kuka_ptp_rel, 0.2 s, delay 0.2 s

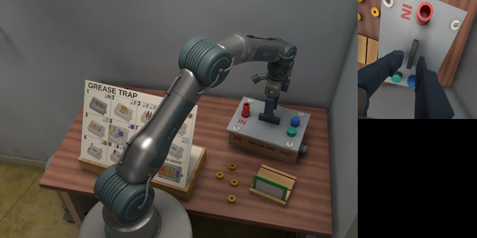R joints 59 44 76 0 60 68, 368 -566 188, 0 0 -100, 79 -61 0, 30. Torso joints 248. Base. Camera -573 -78 1197, 69 -10 -72, -20 -98 -6

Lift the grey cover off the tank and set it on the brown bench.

PTP_REL {A1 0.08, A2 0.90, A3 1.11, A4 0.01, A5 -2.01, A6 -0.09}
